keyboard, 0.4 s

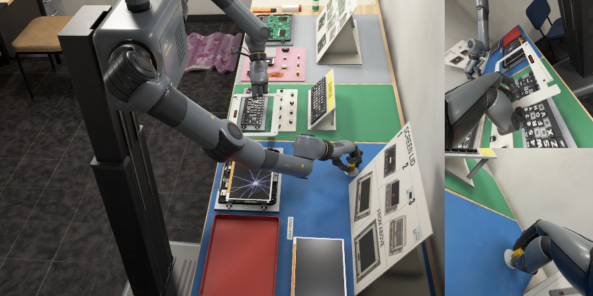R 325 1170 1290, 42 91 -4, 79 -34 51, 13, tips 17 30 123, 25 59 124, 6 61 125, -13 40 62. L 37 1133 1675, 0 100 0, -7 0 100, 6, tips 17 -30 107, 25 -60 109, 6 -44 68, -13 -41 60. Base. Camera 1999, -5 63 77, 100 8 0

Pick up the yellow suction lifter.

R> a20 r37 s3 e1 x13 thumb 0 1 -1 index 0 -1 -1 middle 0 -1 -1 ring 0 0 -4 L> x6
